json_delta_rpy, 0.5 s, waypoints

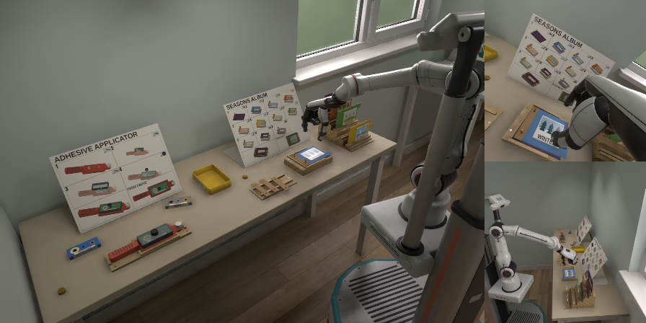R 538 221 147, 0 16 -99, 96 26 4, 48, tips 21 17 177, 21 111 178, 9 62 105, -14 57 94, -30 55 85. Base. Camera -716 944 924, 80 -25 -54, -32 -95 -4

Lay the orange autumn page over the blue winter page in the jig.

{"arm": {"position": {"x": 44.2, "y": -91.8, "z": 62.0}, "rotation": {"roll": 9.9, "pitch": 1.7, "yaw": -0.6}, "grip": 0.14, "thumb": {"thumb_x": 0.0, "thumb_y": 19.7, "thumb_z": 0.0}, "index": {"index_x": 0.6, "index_y": -22.0, "index_z": 0.1}, "middle": {"middle_x": 0.0, "middle_y": 0.1, "middle_z": -0.6}, "ring": {"ring_x": -0.1, "ring_y": 0.2, "ring_z": -0.6}, "little": {"little_x": 0.4, "little_y": 0.0, "little_z": 0.0}}, "base": {"forward": 0.1, "left": -0.1, "turn_left": 0.0}}
